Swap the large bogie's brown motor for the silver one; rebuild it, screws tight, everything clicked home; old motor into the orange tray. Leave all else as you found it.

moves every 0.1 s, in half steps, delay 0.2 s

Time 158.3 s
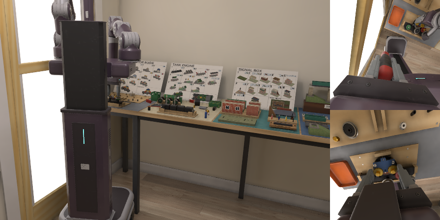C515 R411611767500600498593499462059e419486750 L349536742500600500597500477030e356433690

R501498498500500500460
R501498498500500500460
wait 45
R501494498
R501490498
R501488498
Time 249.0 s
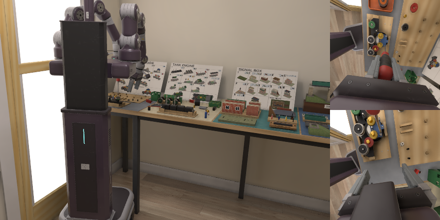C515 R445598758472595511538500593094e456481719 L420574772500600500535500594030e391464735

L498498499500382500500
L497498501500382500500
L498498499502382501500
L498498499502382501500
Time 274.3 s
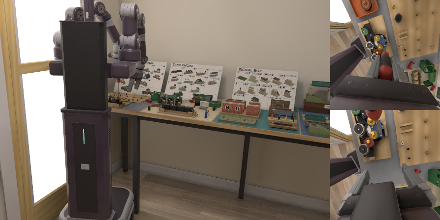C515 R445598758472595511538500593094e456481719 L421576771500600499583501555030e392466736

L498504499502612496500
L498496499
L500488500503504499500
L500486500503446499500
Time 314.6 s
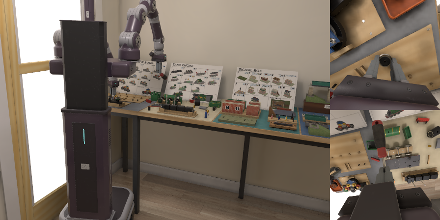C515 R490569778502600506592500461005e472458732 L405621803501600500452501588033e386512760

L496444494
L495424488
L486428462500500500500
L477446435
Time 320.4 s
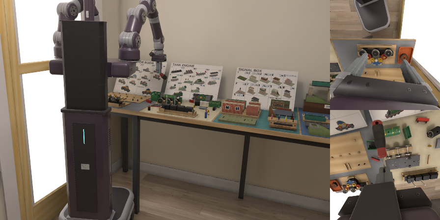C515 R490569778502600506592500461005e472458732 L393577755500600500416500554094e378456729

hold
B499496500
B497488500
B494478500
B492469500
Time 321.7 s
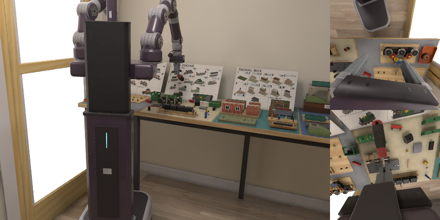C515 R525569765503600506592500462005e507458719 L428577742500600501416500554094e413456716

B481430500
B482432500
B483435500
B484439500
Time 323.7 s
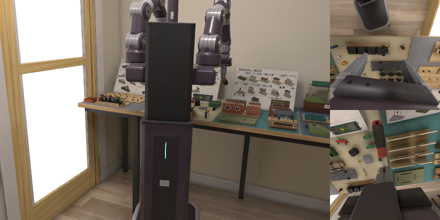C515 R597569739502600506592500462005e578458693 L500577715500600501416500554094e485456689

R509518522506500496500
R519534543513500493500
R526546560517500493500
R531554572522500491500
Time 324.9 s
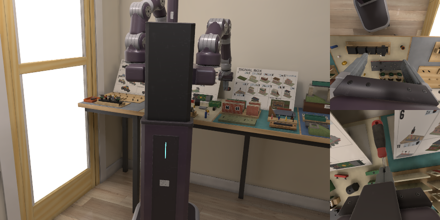C515 R611596771514593533592500462005e585489710 L499577715500600501416500554094e485456689

R509544527512500495500
R504538513509500496500
R503528508506500496500
R501514503
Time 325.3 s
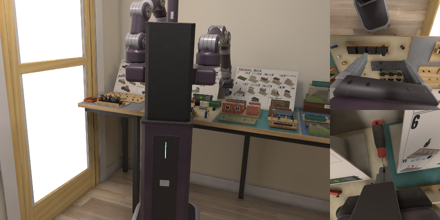C515 R615608781517589541593500462005e587505713 L500577715500600501416500554094e485456689

R499502502503500499500
R498498499
hold
R499498497
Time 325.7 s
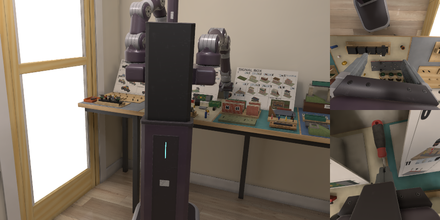C515 R615613782518588544592500462005e587510713 L499577715500600501416500554094e485456689

R498506499
R500518500503500499500
R501530503
R504536502503500499500
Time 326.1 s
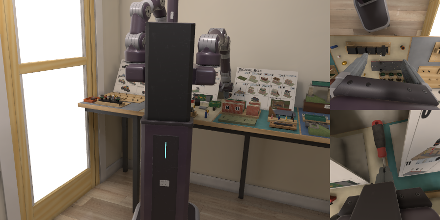C515 R615614782518588544592500462005e587511713 L499577715500600501416500554094e485456689

R502528501
R498516499503500499500
R496510498
R496508498
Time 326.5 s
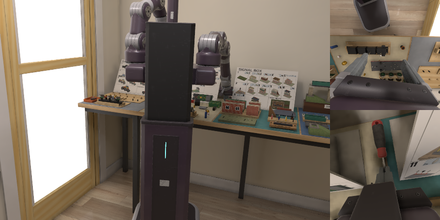C515 R616621783518587545593500462005e587519713 L499577715500600501416500554094e485456689

hold
R499500497
R499500497
hold
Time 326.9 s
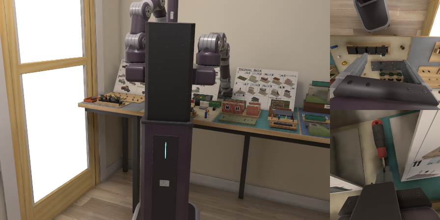C515 R616623783519587546592500462005e587521713 L499577715500600501416500554094e485456689

R499500497498500499513
hold
hold
hold
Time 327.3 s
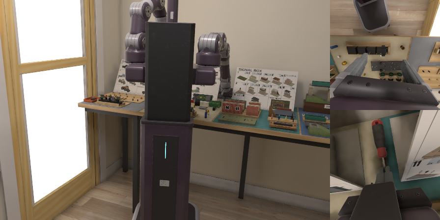C515 R616623783519586546592500462005e587521713 L499577715500600501416500554094e485456689

R496496498
R495486493
R493472487
R491456482
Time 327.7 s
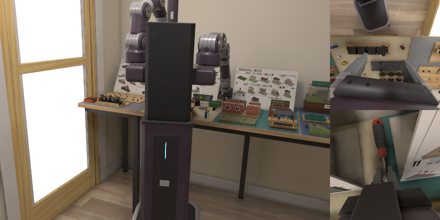C515 R616623783519587546592499462018e587521713 L499577715500600501416500554094e485456689

R489448477
R485444468499500502500
R481442461496500503500e499418497 Le497500501
R478434451495500502500
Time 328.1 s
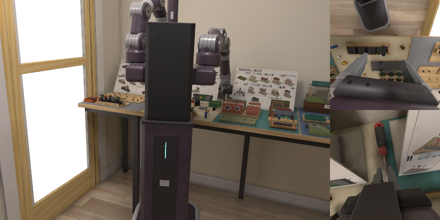C515 R614615780519587546592500462018e587510712 L499577715500600501416500554094e485456689

R474426440495500502540
R471424434492500503540
R471422434492500503540
R472420436491500504536
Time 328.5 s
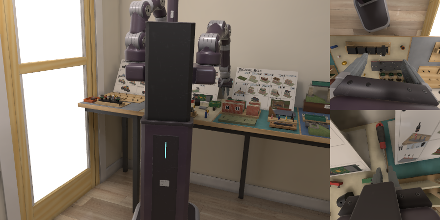C515 R610602770518588544592500462036e586492710 L499577715500600500416500554094e485456689

R472418439491500504500
R475418443491500504500e477426444 Le502500501
R476424445491500504500e476434441
R481442457492500503500e482452455
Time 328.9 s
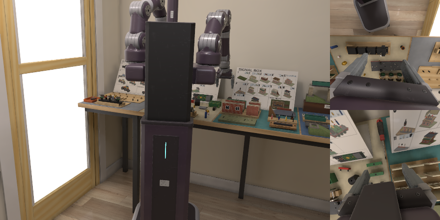C515 R605585757517590540592500462094e582472702 L499577715500600500416500554094e485456689

R488462471495500502500e490468475
R494482486e496486489
R497494496497500501500e499496497
Re500500500
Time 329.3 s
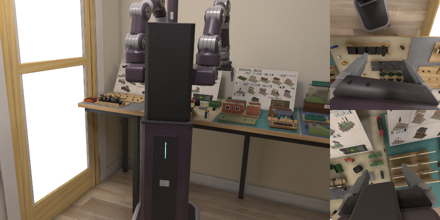C515 R601573748515592536592500462094e578461692 L499577715500600501416500554094e485456689

hold
hold
hold
hold
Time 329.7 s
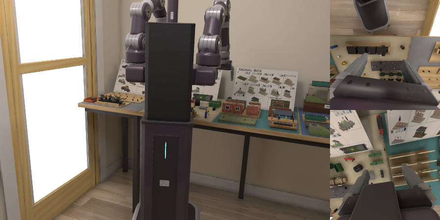C515 R601573748515593535592500462094e578461692 L499577715500600501416500554094e485456689

hold
hold
hold
hold
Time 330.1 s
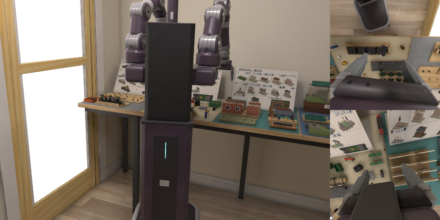C515 R601572748515593535592500462094e578461692 L499577715500600501416500554094e485456689

hold
hold
hold
hold
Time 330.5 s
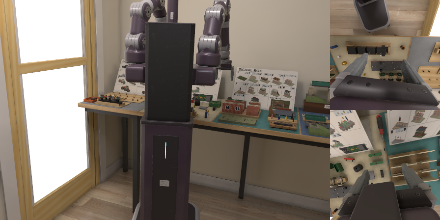C515 R601572748515593535592500462094e578461692 L499577715500600501416500554094e485456689

done
